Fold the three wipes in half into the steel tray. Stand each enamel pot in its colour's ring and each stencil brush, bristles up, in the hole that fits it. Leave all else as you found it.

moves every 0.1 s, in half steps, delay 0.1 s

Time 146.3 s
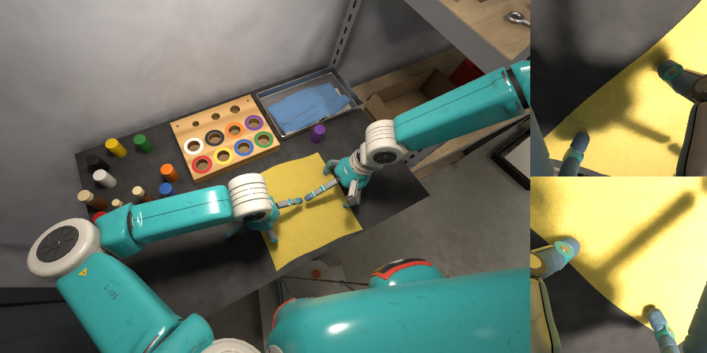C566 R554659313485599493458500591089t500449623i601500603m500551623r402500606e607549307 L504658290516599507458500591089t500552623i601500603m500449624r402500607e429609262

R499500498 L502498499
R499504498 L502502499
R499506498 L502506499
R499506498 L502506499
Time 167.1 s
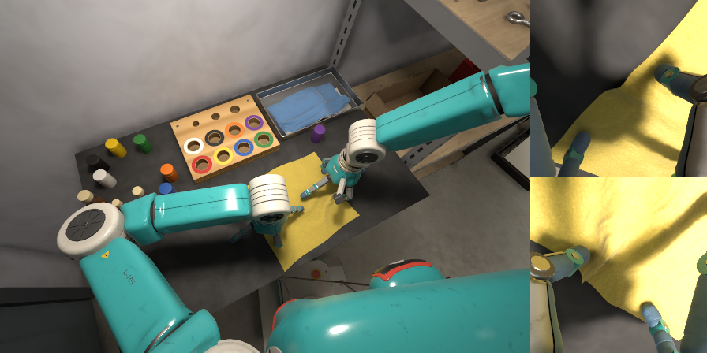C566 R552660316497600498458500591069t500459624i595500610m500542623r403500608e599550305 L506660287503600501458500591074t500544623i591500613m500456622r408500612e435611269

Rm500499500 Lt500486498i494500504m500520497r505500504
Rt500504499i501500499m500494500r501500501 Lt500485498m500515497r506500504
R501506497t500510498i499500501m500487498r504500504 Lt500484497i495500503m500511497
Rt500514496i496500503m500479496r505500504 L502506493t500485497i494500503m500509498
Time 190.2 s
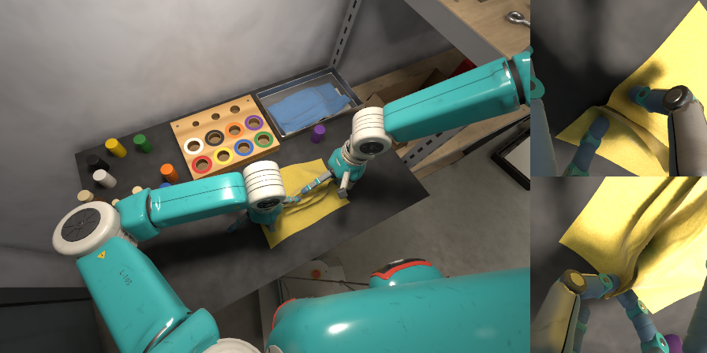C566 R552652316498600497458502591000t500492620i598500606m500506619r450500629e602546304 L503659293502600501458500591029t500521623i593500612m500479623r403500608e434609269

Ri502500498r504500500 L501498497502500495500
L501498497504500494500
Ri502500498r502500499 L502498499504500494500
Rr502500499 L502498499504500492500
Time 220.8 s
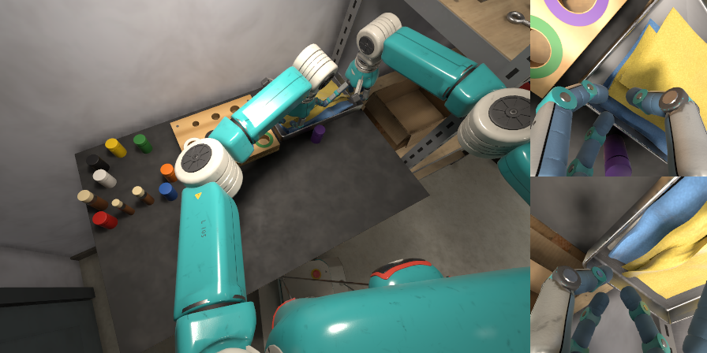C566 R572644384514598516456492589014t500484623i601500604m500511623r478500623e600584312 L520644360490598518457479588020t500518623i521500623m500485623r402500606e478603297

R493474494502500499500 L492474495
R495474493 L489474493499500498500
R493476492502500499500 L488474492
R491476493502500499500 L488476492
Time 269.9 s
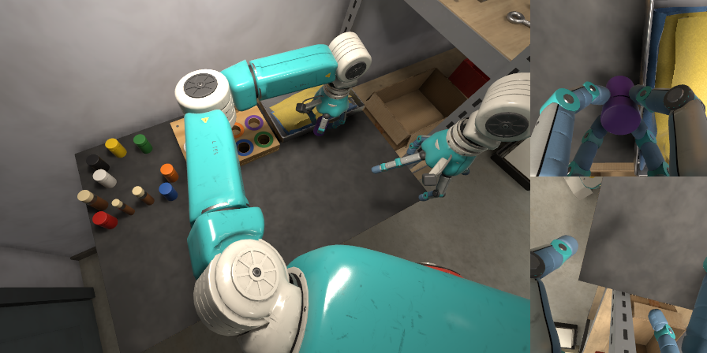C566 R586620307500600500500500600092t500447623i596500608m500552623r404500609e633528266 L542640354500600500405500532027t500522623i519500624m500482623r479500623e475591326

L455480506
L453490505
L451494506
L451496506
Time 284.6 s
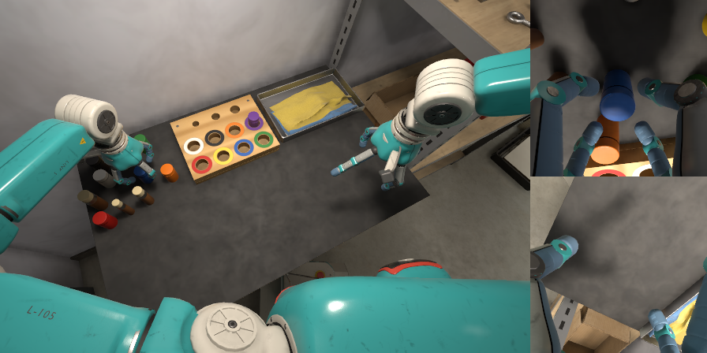C566 R563620312500600500472500596092t500447623i596500608m500552623r404500609e619528286 L424649318500600501412499548048t500531623i531500623m500469623r469500623e415576249

L500510500
hold
hold
hold
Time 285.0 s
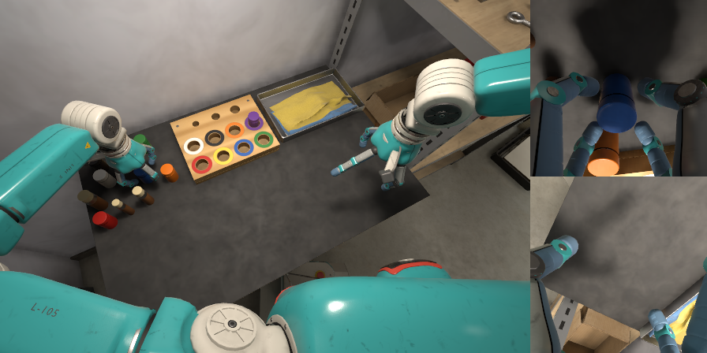C566 R563620312500600500472500596092t500447623i596500608m500552623r404500609e619528286 L424651318500600501412499548048t500531623i531500623m500469623r469500623e415577249

Lt500496500i496500500m500504500r505500500
hold
Lt500496500i496500500r505500500
Lt500496500i496500500m500504500r505500500
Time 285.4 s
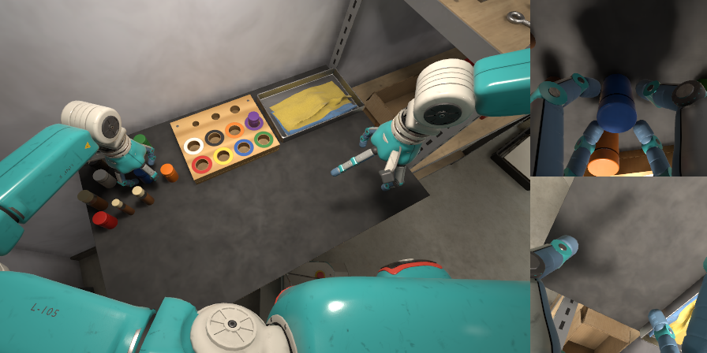C566 R563620312500600500472500596092t500447623i596500608m500552623r404500609e619528286 L424651318500600501412499548042t500528623i529500623m500472623r472500623e415577249

Lt500496500i496500500m500504500r505500500
Lt500496500i496500500m500504500r505500500
Lt500496500i496500500m500504500r505500500
L501498497t500496500i495500500m500504500r505500500
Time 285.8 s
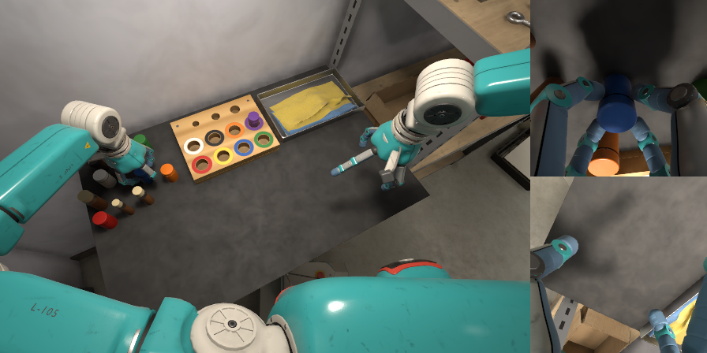C566 R563620312500600500472500596092t500447623i596500608m500552623r404500609e619528286 L424651318500600501412499548034t500523623i525500623m500476623r478500623e415577249

Lt500496500i495500500m500504500r505500500
Lt500499500i499500500m500504500r506500500
Li498500499m500501500r503500499
Lt500495498i493500497m500506497r508500496
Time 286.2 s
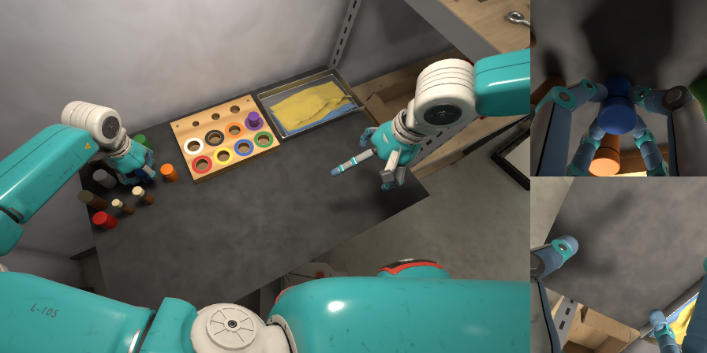C566 R563620312500600500472500596092t500447623i596500608m500552623r404500609e619528286 L424651318500600501412499548029t500521623i523500624m500479623r481500624e415577249

Lt500491496i487500494m500510495r512500493
Lt500493497i489500496m500508496r510500495
hold
Lm500508497
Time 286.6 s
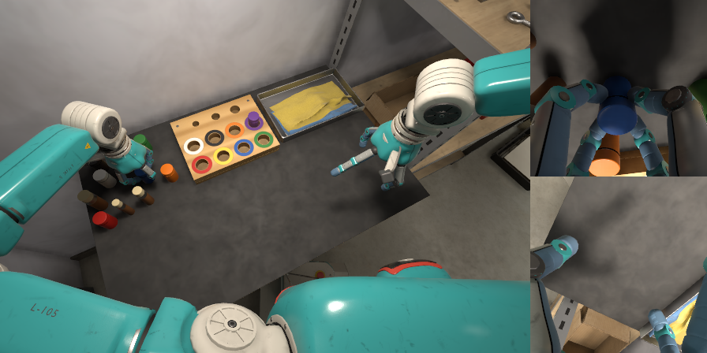C566 R563620312500600500472500596092t500447623i596500608m500552623r404500609e619528286 L424651318500600501412499548027t500520623i522500623m500480622r482500623e415577249

hold
Li489500496r510500496
Lm500509497
L500490500t500493497
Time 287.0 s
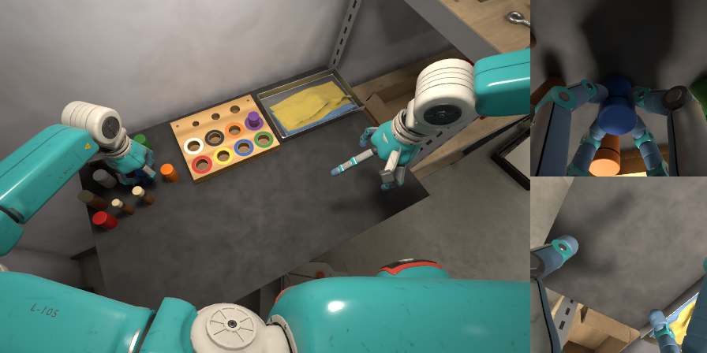C566 R563620312500600500472500596092t500447623i596500608m500552623r404500609e619528286 L424651318500600501412499548027t500520623i522500623m500479622r481500623e415577249

L499482498i488500495r511500495
L499468498m500510496
L500456500497500499500r512500495
L503448501
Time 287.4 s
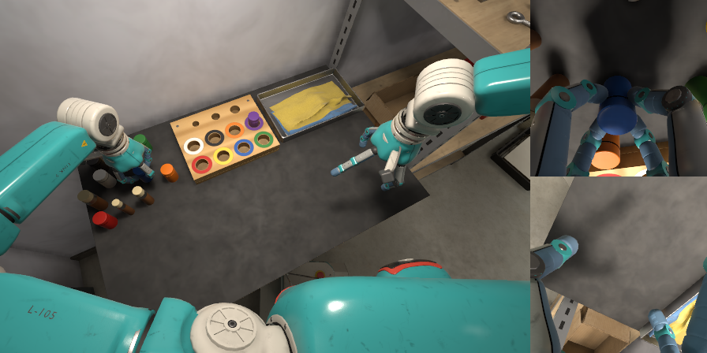C566 R563620312500600500472500596092t500447623i596500608m500552623r404500609e619528286 L424646318500600501412500548027t500520623i522500623m500480623r481500623e415575248

L507442502500498500500t500492497i487500495
L517446504t500491496i486500494m501512495r513500494
L532458512500496500500m501512495
L545474517m501512495
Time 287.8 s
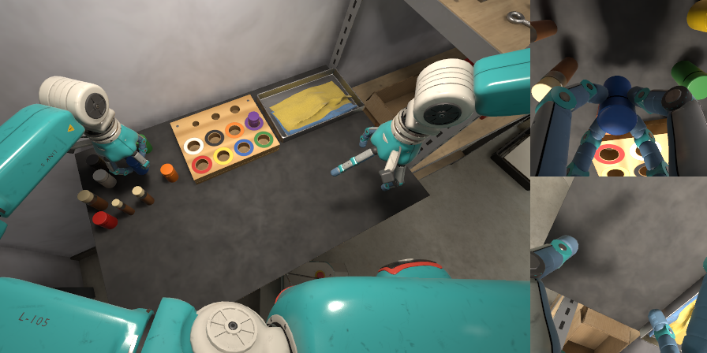C566 R563620312500600500472500596092t500447623i596500608m500552623r404500609e619528286 L427635319500600500412500547026t500520623i522500623m500480622r482500623e416573249

L549488518500496500500m501512495
L551496517500494500500
L554496518
L557498521500496500500e510516539
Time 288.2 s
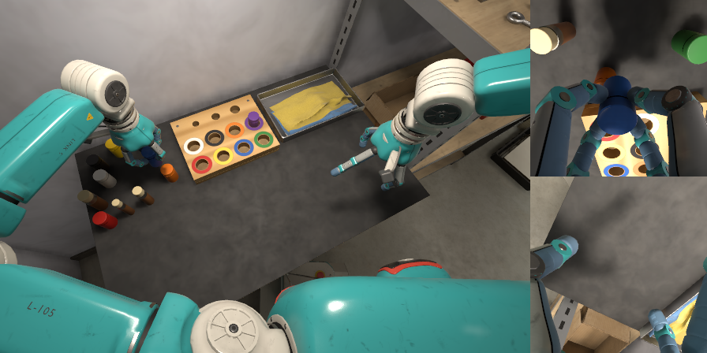C566 R563620312500600500472500596092t500447623i596500608m500552623r404500609e619528286 L438633323500600500410500543026t500520623i522500623m500480622r482500623e417576256

L560498523500496500500e514512542
L562498522500496500500e513520540
L563498519500496500500e516522543
L563498519499496498500
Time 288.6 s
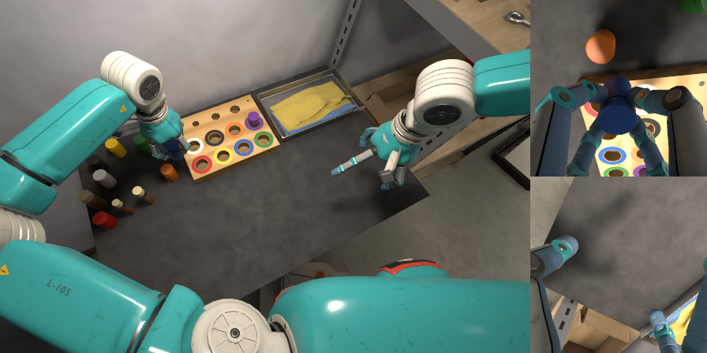C566 R563620312500600500472500596092t500447623i596500608m500552623r404500609e619528286 L451634329500600500409500540026t500520623i522500623m500480622r482500623e420580265

L565498520500496500500
L563498521500494500500
L563498521
L563498519500496500500
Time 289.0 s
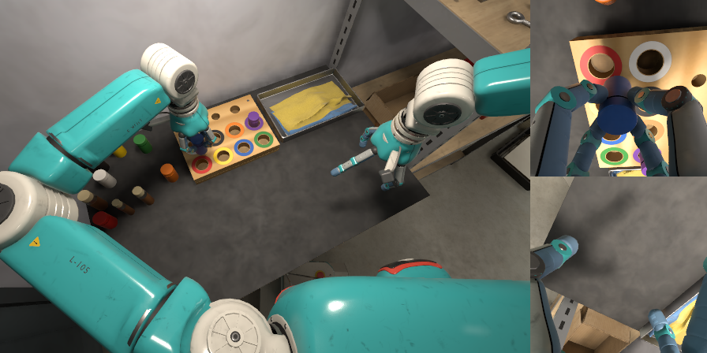C566 R563620312500600500472500596092t500447623i596500608m500552623r404500609e619528286 L465634333500600500407500537026t500520623i522500623m500480622r482500623e426584275

L560500518500496500500
L558502517500496500500
L558506517502496499500
L551512515502496499500
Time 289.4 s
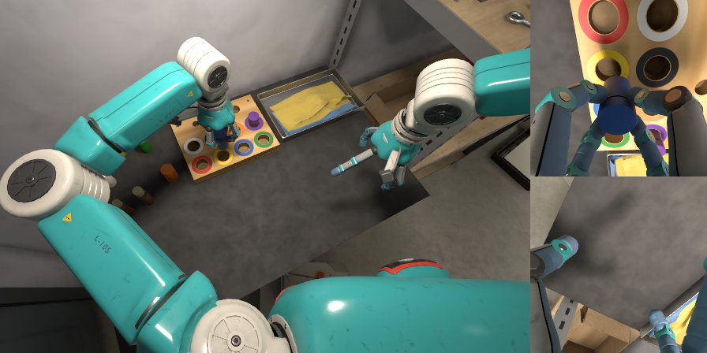C566 R563620312500600500472500596092t500447623i596500608m500552623r404500609e619528286 L479635338500600500406500534026t500520623i522500623m500480622r482500623e433588284

L545518513
L537518508500498500500
L526514505500498500500
L516508503
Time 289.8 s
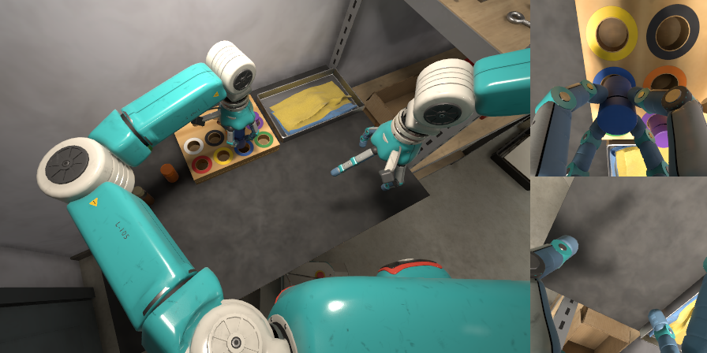C566 R563620312500600500472500596092t500447623i596500608m500552623r404500609e619528286 L488639341500600500405500532026t500520623i522500623m500480622r482500623e438591289

hold
Li486501494m501512495r513501494
Li486501494m501512495r513501494
Li486501494m501512494r513501494
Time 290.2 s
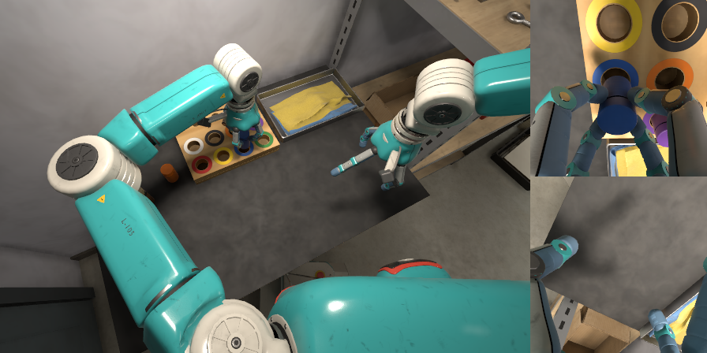C566 R563620312500600500472500596092t500447623i596500608m500552623r404500609e619528286 L489640341500600500405500532026t500520623i522500623m500480622r482500623e439591290

L499500496i486501494m501512494r513501494
L498502494i486501494m501512495r513501494
L498504494i486501494m501512495r513501494
L498504494i486501494m501512495r513501494
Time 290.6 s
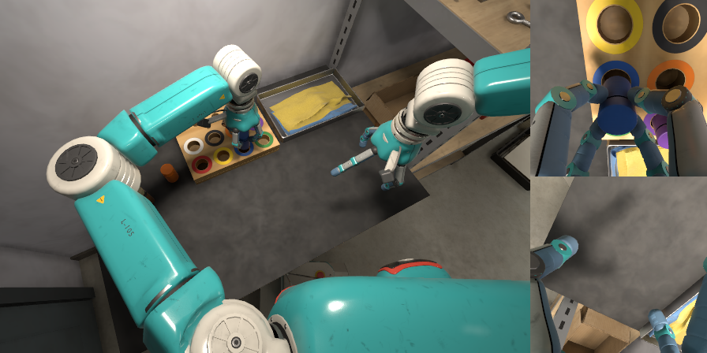C566 R563620312500600500472500596092t500447623i596500608m500552623r404500609e619528286 L489641340500600500405500532026t500520623i522500623m500480622r482500623e438592289

L499504496i486501494m501512495r513501494
L499504498i486501494m501512495r513501494
L499502498i486501494m502512495r513501494
L499502498i486501494m502512495r513501494
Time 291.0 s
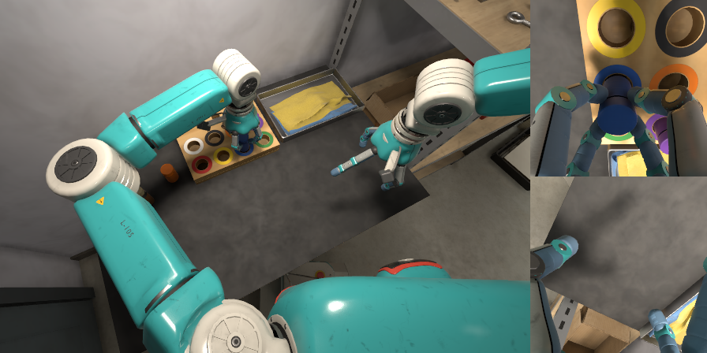C566 R563620312500600500472500596092t500447623i596500608m500552623r404500609e619528286 L488643340500600500405500532026t500520623i522500623m500480622r482500623e438592289

Li486501494m502512495r513501494
L499502498i486501494m502512495r513501494
L501504497i486501494m502512495r513501494
L501506497i486501494m502512495r513501494
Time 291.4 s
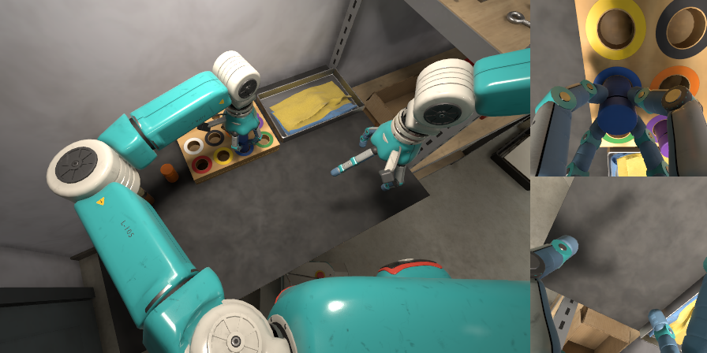C566 R563620312500600500472500596092t500447623i596500608m500552623r404500609e619528286 L488644340500600500405500532026t500520623i521500623m500480622r482500623e438593289

L499506498i486501494m502512495r513501494
L500506500i486501494m502512495r513501494
L500506500i486501494m502512495r513501494
L501506497i486501494m502512495r513501494
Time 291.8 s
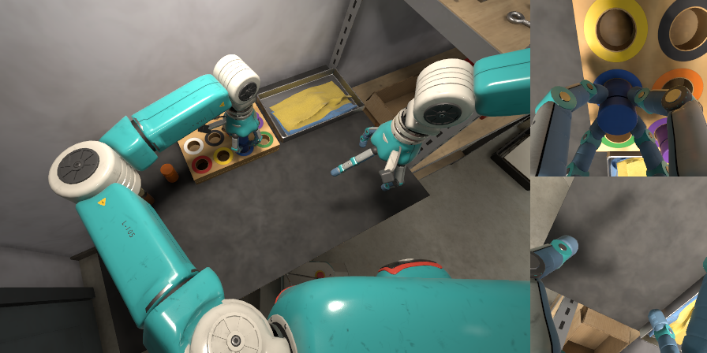C566 R563620312500600500472500596092t500447623i596500608m500552623r404500609e619528286 L488646340500600500405500532026t500520623i522500623m500480622r482500623e438594289

L501506497i486501494m502512495r513501494
L499504498i486501494m502512495r513501494
L499502498i486501494m502512495r513501494
L499502498i486501494m502512495r513501494
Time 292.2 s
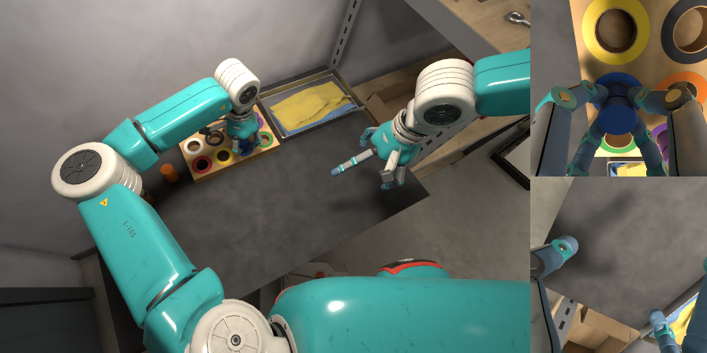C566 R563620312500600500472500596092t500447623i596500608m500552623r404500609e619528286 L488647340500600500405500532026t500520623i521500623m500480622r482500623e438595289

L501502497i486501494m502512495r513501494
Li486501494m502512495r513501494
L499500498i486501494m502512495r513501494
L499500498i486501494m502512495r513501494
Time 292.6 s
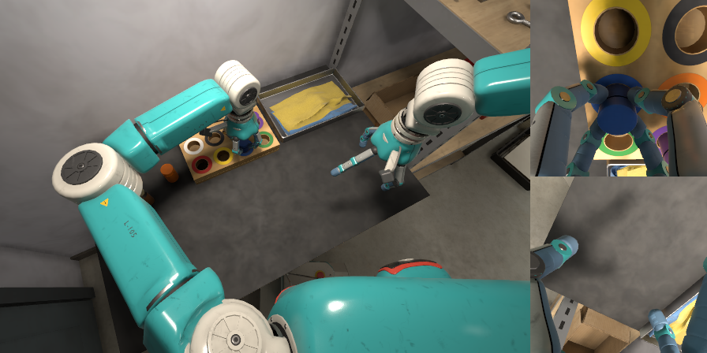C566 R563620312500600500472500596092t500447623i596500608m500552623r404500609e619528286 L488648340500600500405500532026t500520623i521500623m500480622r482500623e438595289

L499500498i486501494m502512495r513501494
Li486501494m502512495r513501494
Li486501494m502512495r513501494
L499496498i486501494m502512495r513501494
